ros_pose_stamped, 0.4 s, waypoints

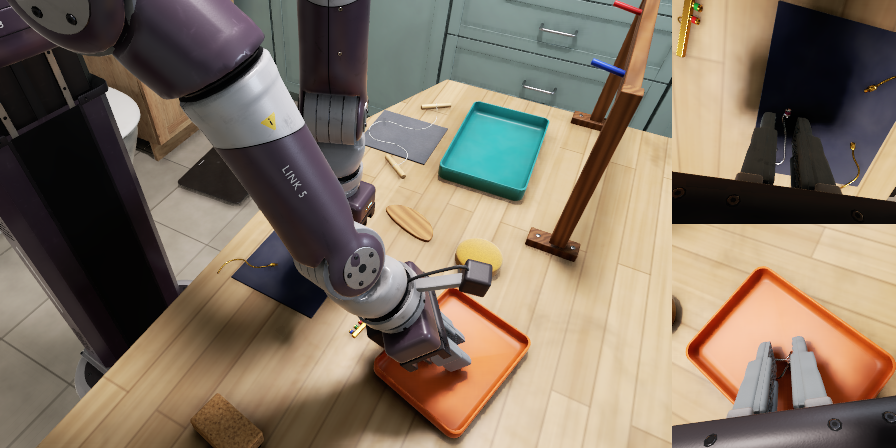R 591 34 26, 47 37 -80, 62 -79 0, 18. L 389 83 23, -1 0 -100, -99 -10 1, 18. Camera 637 -279 531, -39 58 -72, 83 56 0
right_pose: {position: {x: 0.5906, y: 0.0336, z: 0.0257}, orientation: {x: -0.897, y: -0.310, z: -0.298, w: 0.101}}
right_gripper: {position: 0.0176}
left_pose: {position: {x: 0.3892, y: 0.0828, z: 0.0231}, orientation: {x: 0.743, y: -0.670, z: -0.004, w: 0.002}}
left_gripper: {position: 0.0181}

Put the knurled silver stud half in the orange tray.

right_pose: {position: {x: 0.5850, y: 0.0288, z: 0.0677}, orientation: {x: -0.897, y: -0.309, z: -0.298, w: 0.101}}
right_gripper: {position: 0.0338}
left_pose: {position: {x: 0.3724, y: 0.0894, z: 0.0783}, orientation: {x: 0.741, y: -0.668, z: 0.066, w: 0.030}}
left_gripper: {position: 0.0334}
